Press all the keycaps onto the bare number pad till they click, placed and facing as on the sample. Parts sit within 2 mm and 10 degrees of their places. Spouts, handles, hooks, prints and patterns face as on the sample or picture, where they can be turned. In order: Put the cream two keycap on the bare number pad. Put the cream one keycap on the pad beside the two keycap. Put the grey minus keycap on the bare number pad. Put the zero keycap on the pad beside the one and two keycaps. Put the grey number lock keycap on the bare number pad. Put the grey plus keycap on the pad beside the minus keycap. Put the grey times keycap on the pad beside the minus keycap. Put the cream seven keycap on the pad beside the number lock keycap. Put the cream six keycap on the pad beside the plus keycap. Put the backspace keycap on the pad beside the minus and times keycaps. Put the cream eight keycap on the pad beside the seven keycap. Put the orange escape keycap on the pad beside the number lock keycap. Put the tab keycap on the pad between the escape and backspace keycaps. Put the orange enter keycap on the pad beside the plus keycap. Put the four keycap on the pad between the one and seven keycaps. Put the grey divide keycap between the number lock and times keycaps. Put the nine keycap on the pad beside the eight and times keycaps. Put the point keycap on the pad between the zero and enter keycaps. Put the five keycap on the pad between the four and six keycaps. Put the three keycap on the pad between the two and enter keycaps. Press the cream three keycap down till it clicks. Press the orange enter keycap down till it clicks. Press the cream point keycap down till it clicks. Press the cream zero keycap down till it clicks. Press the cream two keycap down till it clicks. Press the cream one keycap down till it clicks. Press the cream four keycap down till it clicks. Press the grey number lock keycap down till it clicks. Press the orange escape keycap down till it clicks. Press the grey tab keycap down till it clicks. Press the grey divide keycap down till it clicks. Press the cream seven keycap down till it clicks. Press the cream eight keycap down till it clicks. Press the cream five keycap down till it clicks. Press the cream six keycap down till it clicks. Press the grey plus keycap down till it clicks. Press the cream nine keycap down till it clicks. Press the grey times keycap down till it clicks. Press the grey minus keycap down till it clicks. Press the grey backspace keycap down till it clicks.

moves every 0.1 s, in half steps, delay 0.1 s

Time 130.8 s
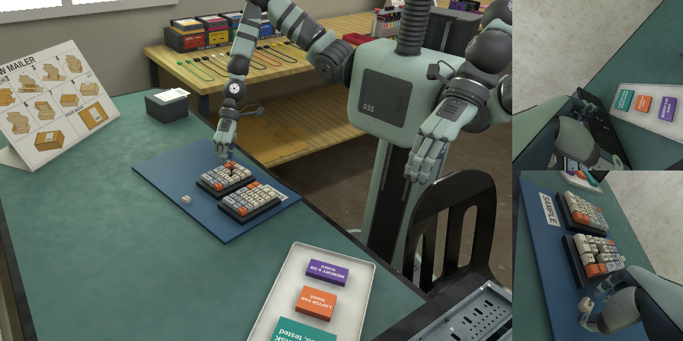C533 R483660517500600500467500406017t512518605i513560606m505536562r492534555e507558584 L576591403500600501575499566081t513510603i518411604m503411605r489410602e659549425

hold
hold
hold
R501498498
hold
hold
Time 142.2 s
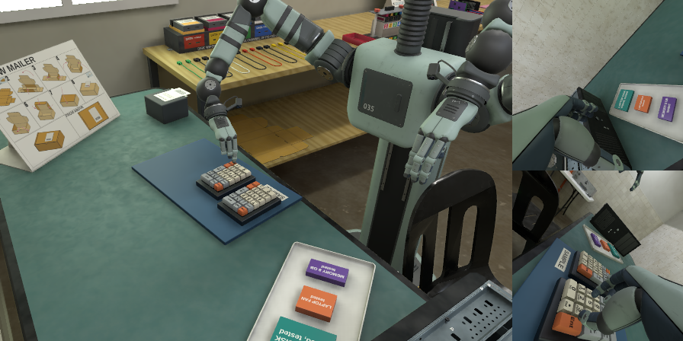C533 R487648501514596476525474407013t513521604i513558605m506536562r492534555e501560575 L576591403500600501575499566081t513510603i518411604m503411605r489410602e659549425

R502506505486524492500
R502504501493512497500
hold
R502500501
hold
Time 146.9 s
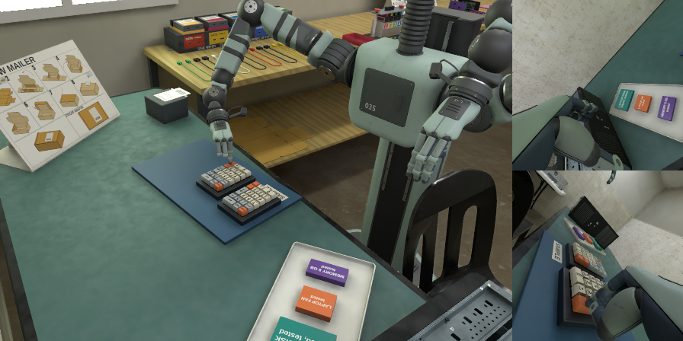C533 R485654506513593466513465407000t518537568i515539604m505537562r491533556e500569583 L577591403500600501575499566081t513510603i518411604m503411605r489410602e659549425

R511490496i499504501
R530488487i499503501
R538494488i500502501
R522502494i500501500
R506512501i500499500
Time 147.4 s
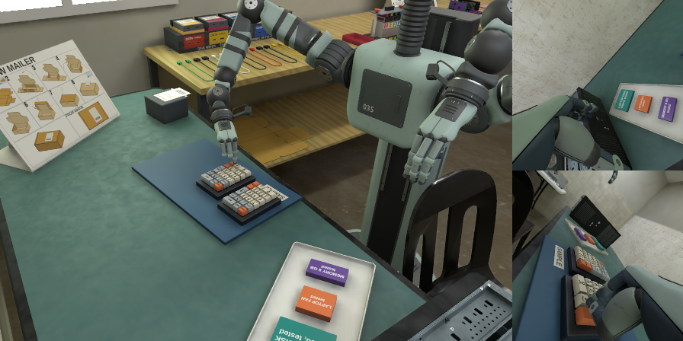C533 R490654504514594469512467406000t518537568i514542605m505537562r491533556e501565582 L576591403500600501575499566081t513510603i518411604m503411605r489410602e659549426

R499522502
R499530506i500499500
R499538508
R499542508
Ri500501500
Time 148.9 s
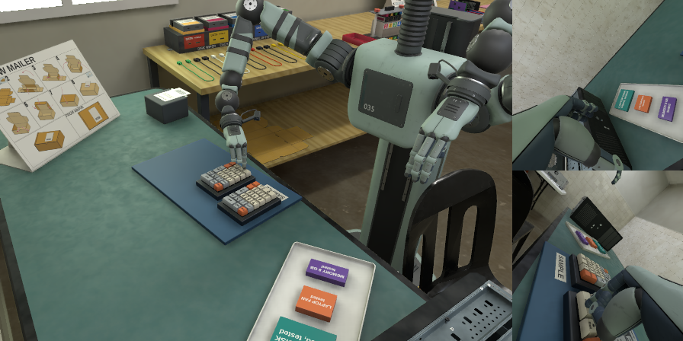C533 R495654498514594467513466407000t518536568i515537603m505537562r491533556e499567579 L576591403500600501575499566081t513510603i518411604m503411605r489410602e659549425

R499540508i499505502
R499542508
R499528506
R498502504
R488490497i499504501
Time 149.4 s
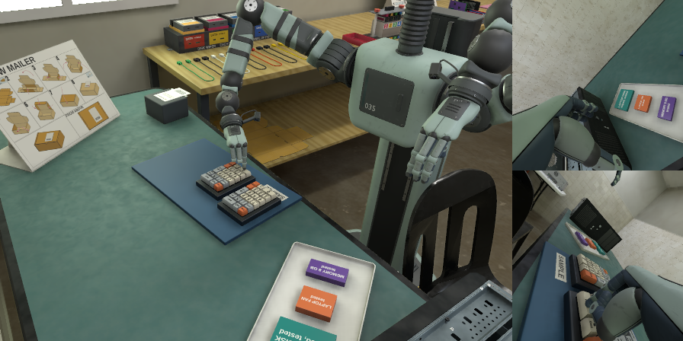C533 R495654499514594468513466407000t518537568i515539604m505537562r491533556e500566579 L576591403500600501575499566081t513510603i518411604m503411605r489410602e659550425

R469490491i499504501
R468494493i500501500
R486502498
R499512502i500501500
R501522503i500501500
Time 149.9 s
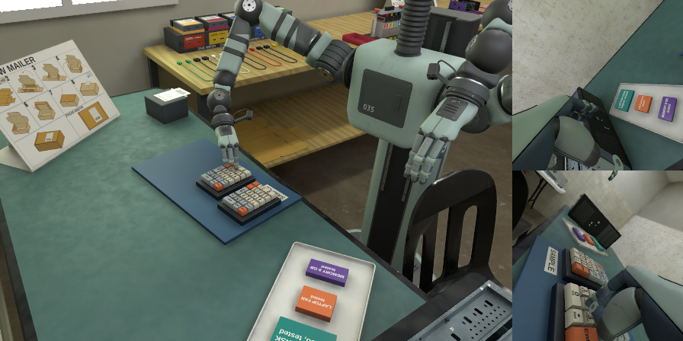C533 R490654497514594469513467406000t518537568i515539604m505537562r491533556e499567577 L576591403500600501575499566081t513510603i518411604m503411605r489410602e659549426

R502530505i500501500
R501538507i500501500
R501540507i499503501
hold
R496502498500500500500
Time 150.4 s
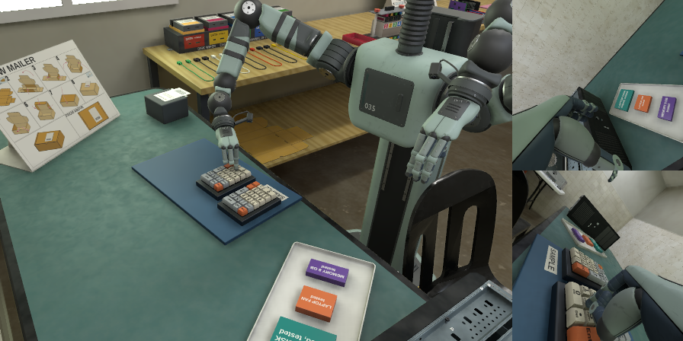C533 R490654496513593466513464408000t518537568i515538604m505537562r491533556e498568577 L576591403500600501575499566081t513510603i518411604m503411605r489410602e659549425

R496502498i499504501
Ri499503501
Ri500502501
Ri499503501
hold
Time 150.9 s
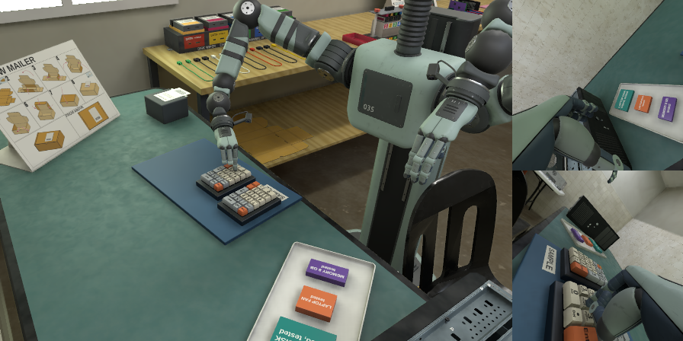C533 R489654496513593466513464408000t518537568i515539604m505537562r491533556e498568577 L576591403500600501575499566081t513510603i518411604m503411605r489410602e659549426

R502498501i500502501
R504492502
R517490490504502500500i500502501
R530494481507502499500i500501500
R524502484i500499500
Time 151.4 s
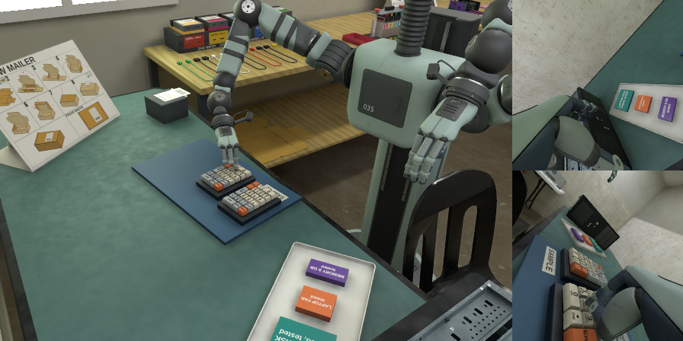C533 R491653495514594468512466407000t518537568i515541605m505537562r491533556e499566575 L575591403500600501575499566081t513510603i518411604m503411605r489410602e659549426

R509510495
R502516501
R500528504i500499500
R500536509i500501500
R500542509
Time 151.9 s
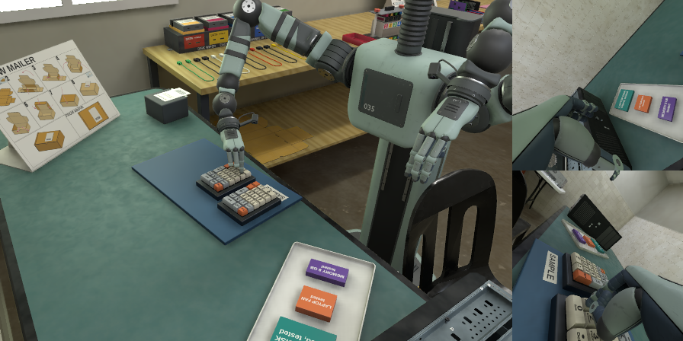C533 R494654493513593467513465407000t518537568i515539604m505537562r491533556e498567574 L576591403500600501575499566081t513510603i518411604m503411605r489410602e659549425

R500544509i499502501
R500540509i500501500
R499520508
R498496504i500501501
R486490492i499501500
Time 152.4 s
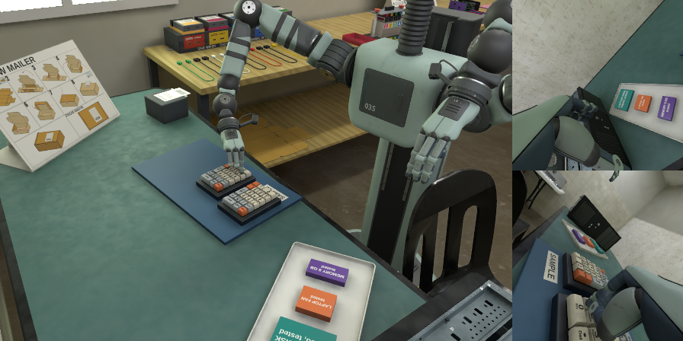C533 R493654493514594468512466407000t518537568i515539604m505537562r491533556e498566574 L576592403500600501575499566081t513510603i518411604m503411605r489410602e659550425

R476492481i499503501
R484500486i500502501
R495506496
R499516502i500499500
R500528504
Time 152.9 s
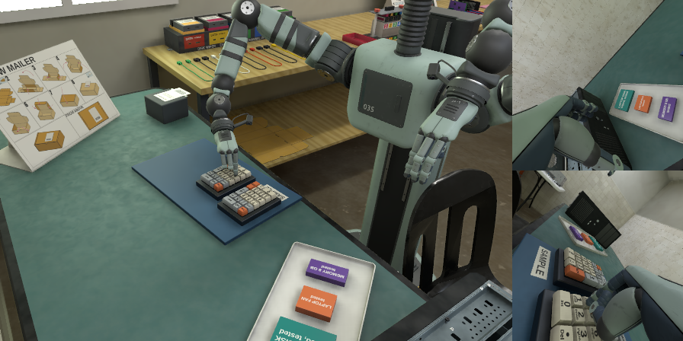C533 R490654490514594468512466407000t518537568i515540605m505537562r491533556e497567571 L576591403500600501575499566081t513510603i518411604m503411605r489410602e659549426

R501538507
R500544509
R500544509
R500542509
R499522506
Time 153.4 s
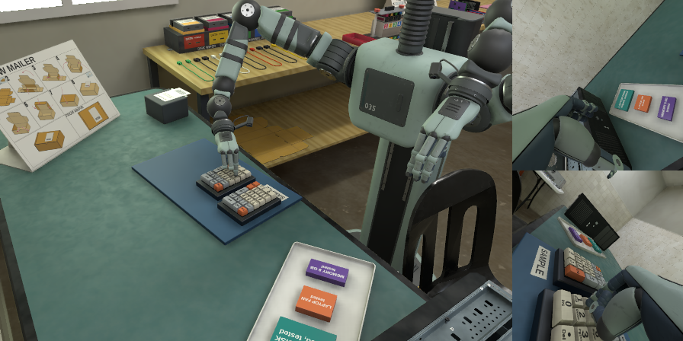C533 R490654490513593466513464408000t518537568i515540604m505537562r491533556e496569571 L576591403500600501575499566081t513510603i518411604m503411605r489410602e659549425

R498498504
R487492490
R477494479
R482500486
R493506495
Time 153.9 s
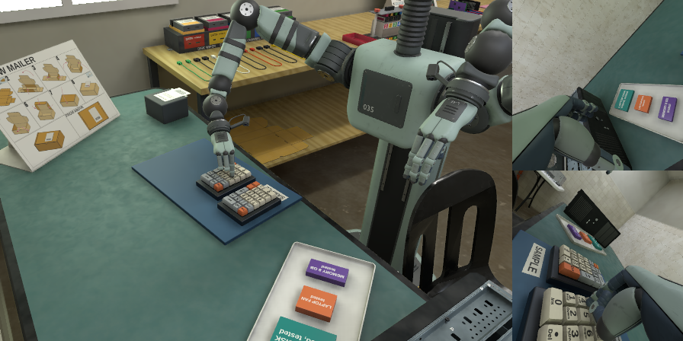C533 R487654487515594469512467406000t518537568i515537603m505537562r491533556e496568568 L576591402500600501575499566081t513510603i518411604m503411605r489410602e659549426

R496518500
R495528502
R496532505502502501500
R497540507i499507503
R497542507
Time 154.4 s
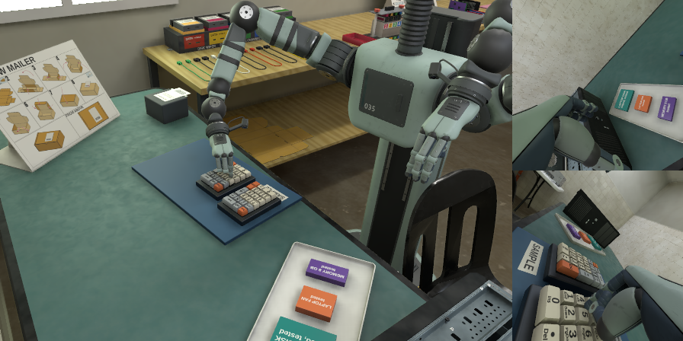C533 R487655487514594467512466407000t518537568i516533602m505537562r491533556e495570567 L577591403500600501575499566081t513510603i518411604m503411605r489410602e659549425

R496502500500500500500i498511504
Ri498513505
Ri498514504
R498504499i497515505
Ri497516505
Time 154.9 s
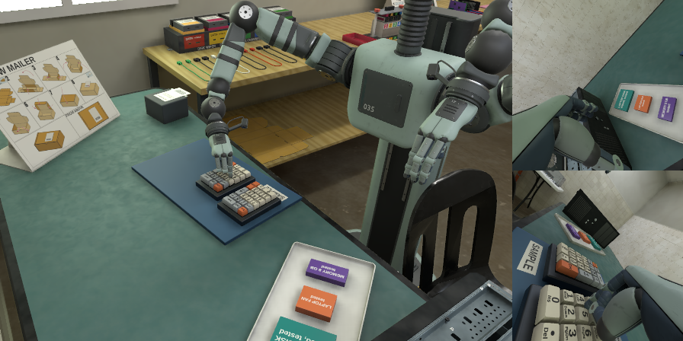C533 R486655487514594468512466407000t518537568i516534602m505537562r491533556e495569568 L576591403500600501575499566081t513510603i518411604m503411605r489410602e659549426

Ri497516505
R498502499i497515504
Ri497516505
R500500500i497517504
R500500500i497517504
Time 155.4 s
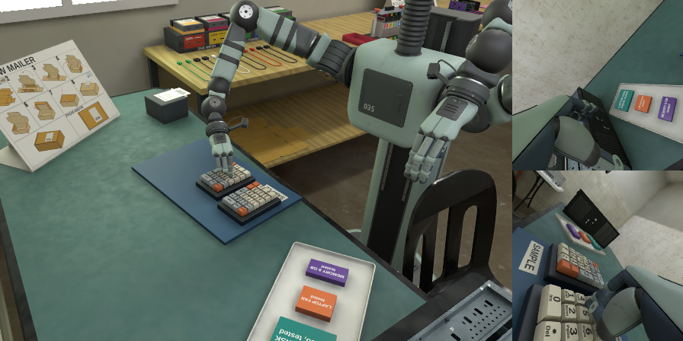C533 R486655487514594468512466407000t518537568i515536603m505537562r491533556e496569568 L576591403500600501575499566081t513510603i518411604m503411605r489410602e659549425

R500498500i497518504
R500498500
R500498500i497517504
R501496498i497517503
R502490496
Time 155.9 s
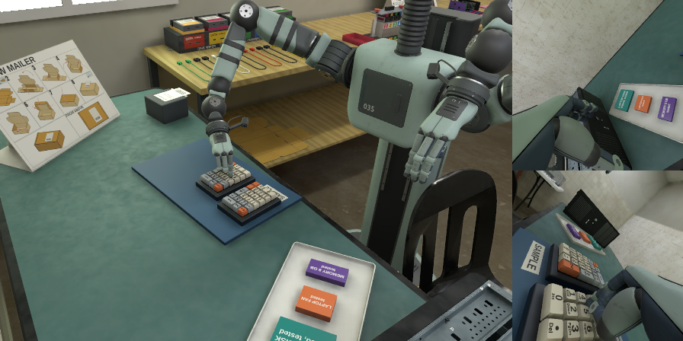C533 R486654488514594468512466407000t518537568i514540605m505537562r491533556e496568569 L576591403500600501575499566081t513510603i518411604m503411605r489410602e659549426

R492486488500494500500
R472490468500476500500
R469500462502466501500i500498500
R483506479502480501500i501493499
R497506497i501492498
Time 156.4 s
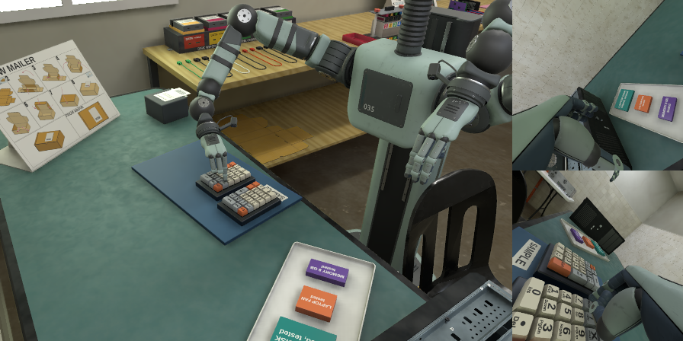C533 R481653482519594472528467410000t518537568i513549607m505537562r491533556e493572560 L575592402500600501575499566081t513510603i518411604m503411605r489410602e659549426

R505506504i501493498
R505506504500508500500
R505508504500528500500i500498499
R504512506500536500500
R503520508500522500500
